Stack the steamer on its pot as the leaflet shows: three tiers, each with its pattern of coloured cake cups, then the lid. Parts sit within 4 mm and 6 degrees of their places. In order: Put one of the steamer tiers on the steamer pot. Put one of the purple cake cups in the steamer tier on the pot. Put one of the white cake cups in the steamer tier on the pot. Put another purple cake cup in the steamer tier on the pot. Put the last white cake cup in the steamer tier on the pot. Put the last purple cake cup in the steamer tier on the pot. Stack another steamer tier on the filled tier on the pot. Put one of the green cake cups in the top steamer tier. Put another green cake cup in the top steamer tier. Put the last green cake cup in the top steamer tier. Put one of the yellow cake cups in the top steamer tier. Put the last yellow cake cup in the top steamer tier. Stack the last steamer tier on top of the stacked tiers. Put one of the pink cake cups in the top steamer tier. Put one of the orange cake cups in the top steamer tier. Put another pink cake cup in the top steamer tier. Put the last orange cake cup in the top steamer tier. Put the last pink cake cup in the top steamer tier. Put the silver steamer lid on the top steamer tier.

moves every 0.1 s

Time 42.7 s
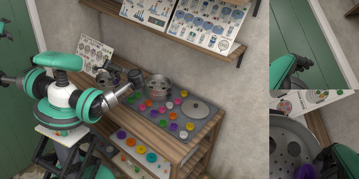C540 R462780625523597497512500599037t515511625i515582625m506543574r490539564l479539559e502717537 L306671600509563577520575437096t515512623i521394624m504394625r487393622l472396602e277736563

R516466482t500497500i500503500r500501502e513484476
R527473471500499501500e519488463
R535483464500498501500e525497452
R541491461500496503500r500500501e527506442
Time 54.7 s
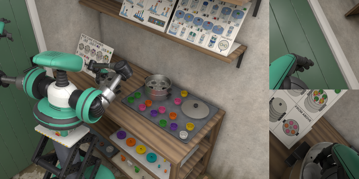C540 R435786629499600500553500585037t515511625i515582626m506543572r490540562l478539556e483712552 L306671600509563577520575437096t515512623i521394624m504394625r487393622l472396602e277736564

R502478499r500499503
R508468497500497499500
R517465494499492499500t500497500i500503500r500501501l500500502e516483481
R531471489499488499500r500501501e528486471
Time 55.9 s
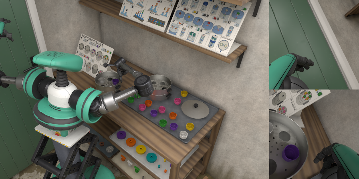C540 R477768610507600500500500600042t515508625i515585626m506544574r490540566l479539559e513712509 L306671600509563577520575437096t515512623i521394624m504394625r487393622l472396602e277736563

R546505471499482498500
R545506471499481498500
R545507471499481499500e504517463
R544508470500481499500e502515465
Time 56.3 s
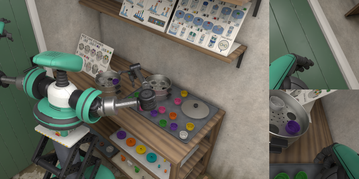C540 R497770598509600502474500596042t515508625i515585626m506544574r490540566l479539559e517721491 L306671600509563577520575437096t515512623i521394624m504394625r487393622l472396602e277736563

R544509469500482498500
R543511468500482498500
R542512467500481498500
R541512467501481498500
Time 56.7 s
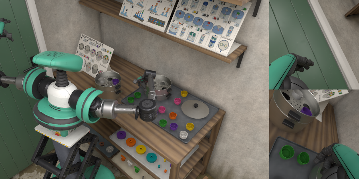C540 R515774584511599506450500586042t515508625i515585626m506544574r490540566l479539559e517727479 L306671600509563577520575437096t515512623i521394624m504394625r487393622l472396602e277737563

R540513467501481499500
R540514466501481499500
R539515465501482499500
R538515464501482499500
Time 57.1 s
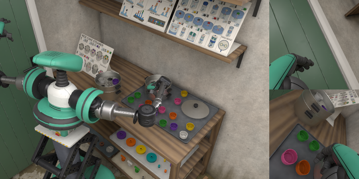C540 R532780570510599511429499570042t515508625i515585626m506544574r490540566l479539559e515731473 L306671600509563577520575437096t515512623i521394624m504394625r487393622l472396602e277736563

R537516464501482498500
R536517463501481498500
R535517462501481499500
R534517461501482499500e503499508
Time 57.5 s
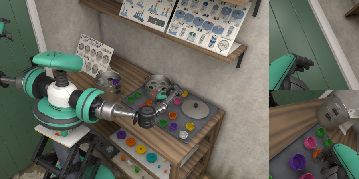C540 R547787555509598516413500549042t515508625i515585626m506544574r490540566l479539559e516732473 L306671600509563577520575437096t515512623i521394624m504394625r487393622l472396602e277736563

R533517461501482499500
R531516460501482499500
R528516458501482500500
R524514460501483500500
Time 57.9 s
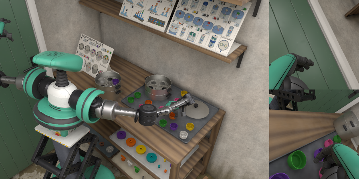C540 R560794538505598521403500525042t515508625i515585626m506544574r490540566l479539559e517733478 L306671600509563577520575437096t515512623i521394624m504394625r487393622l472396602e277736563

R518511465501486499500
R510506480500492499500
R504502493
hold
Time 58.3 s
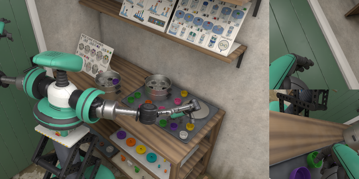C540 R565797528503597523401500512042t515508625i515585626m506544574r490540566l479539559e517734481 L306670599509563577520575437096t515512623i521394624m504394625r487393622l472396602e277736563

hold
R501505501499497500500
R502510502499494500500
R502514502
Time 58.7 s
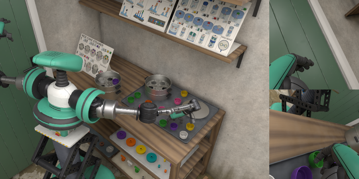C540 R565800529502597522400500508042t515508625i515585626m506544574r490540566l479539559e518735484 L306670599509563577520575437096t515512623i521394624m504394625r487393622l472396602e277736563

R501515501
R500513500
R500510499
R500507500
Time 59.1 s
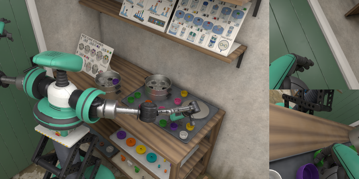C540 R566805529502598522400500507042t515508625i515585626m506544574r490540566l479539559e518737487 L306670600509563577520575437096t515512623i521394624m504394625r487393622l472396602e277736563

R500506500
hold
R500501500
hold
Rt500504500i500496500
hold
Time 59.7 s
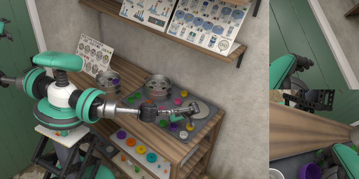C540 R566807529502598522400500507041t515509625i515584626m506544574r490540566l479539559e518738488 L306671600509563577520575437096t515512623i521394624m504394625r487393622l472396602e277736563

Ri500496500
Rt500503500i500496500
Rt500503500i500495500
Rt500503500i500495500
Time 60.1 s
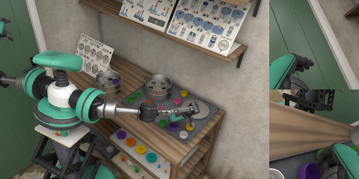C540 R566807529502598522400500507032t515514625i515578626m506544574r490540566l479539559e518738488 L306671600509563577520575437096t515512623i521394624m504394625r487393622l472396602e277736563

Rt500504500i500494500
Rt500504500i500494500
Ri501495499r500500499
Rt501510499i502490498m500500497r500500497l500500498
Rt501515498i502486497l501500497
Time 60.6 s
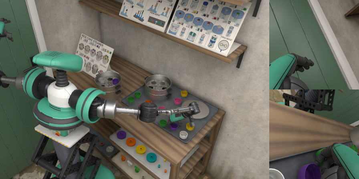C540 R566807529502598522400500507030t515515625i516574625m506544572r490540564l478539558e518738488 L306671600509563577520575437096t515512623i521394624m504394625r487393622l472396602e277736563

Rm500500497r500500497
Rt501516497i501485497m500500497r500500497l501501497
Rm500500497r500500497
Rm500500497r500500497l500500498
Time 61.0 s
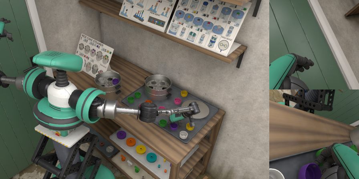C540 R566807529502598522400500507028t515516624i515574625m506544569r491540561l479540555e518738488 L306671600509563577520575437096t515512623i521394624m504394625r487393622l472396602e277736563

Rm500500497r500500497l500500498
hold
R500494500m500500497r499501498l500501498
R500484500
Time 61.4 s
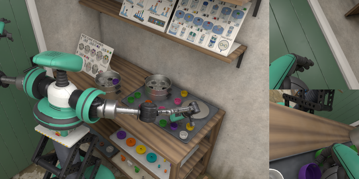C540 R566805529502598522400500507028t515517624i515574625m506544565r490540558l479540552e518738487 L306671600509563577520575437096t515512623i521394624m504394625r487393622l472396602e277736563

R496474504e500486489
R487468511m500501498r500501499l500501499
R477468520
R469473527
